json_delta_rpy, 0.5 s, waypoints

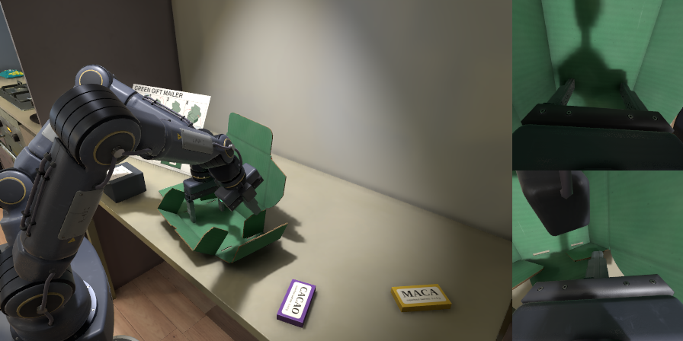R 549 -182 92, 47 1 -88, 88 2 47, 0. L 488 -16 15, 0 0 -100, -100 -2 0, 86. Base. Camera 129 -807 599, 50 73 -46, 82 -57 -2

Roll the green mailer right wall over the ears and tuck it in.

{"right": {"position": {"x": -11.0, "y": 0.0, "z": -13.4}, "rotation": {"roll": -0.1, "pitch": 0.4, "yaw": 0.0}}, "left": {"position": {"x": -1.0, "y": 0.2, "z": -16.4}, "grip": 0.79}, "base": {"forward": 0.0, "left": 0.1, "turn_left": 0.0}}
